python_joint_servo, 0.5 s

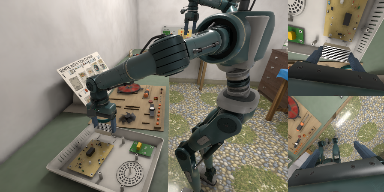R joints 133 51 -104 114 -58 98 -119, 361 -208 1185, 0 0 -100, 0 -100 0, 110. L joints 75 92 -101 86 -87 64 -75, 327 589 857, 0 0 -100, 93 37 0, 79. Torso joints 425. Base. Camera -131 849 1275, 58 -66 -47, -75 -66 -1
right.servo_j([2.327, 0.898, -1.814, 1.987, -1.005, 1.714, -2.069])
right.gripper.move(0.110)
left.servo_j([1.312, 1.597, -1.759, 1.495, -1.524, 1.125, -1.307])
left.gripper.move(0.079)
torso.move(0.425)
base.move(0.000, 0.000, 0.000)

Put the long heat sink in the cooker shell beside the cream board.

left.servo_j([1.264, 1.560, -1.791, 1.456, -1.508, 1.046, -1.314])
left.gripper.move(0.074)
